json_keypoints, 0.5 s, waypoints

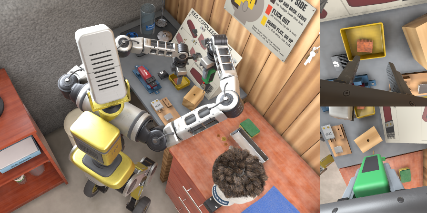R 473 -233 280, -1 0 -100, 90 -43 0, 42. L 514 -64 83, 0 0 -100, -74 -68 0, 56. Base. Camera -422 -445 1383, 47 24 -85, 52 -85 5
{"right": {"points": [473.5, -232.8, 399.7, 444.9, -219.5, 279.9, 500.8, -246.1, 279.6]}, "left": {"points": [513.7, -64.4, 203.0, 486.0, -89.6, 82.8, 541.8, -38.2, 83.1]}, "base": [0.0, 0.0, 0.000]}

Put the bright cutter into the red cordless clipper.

{"right": {"points": [473.4, -232.5, 400.8, 449.4, -221.5, 280.9, 496.3, -243.7, 280.7]}, "left": {"points": [432.0, -91.9, 202.6, 394.7, -97.1, 82.6, 469.8, -86.6, 82.7]}}
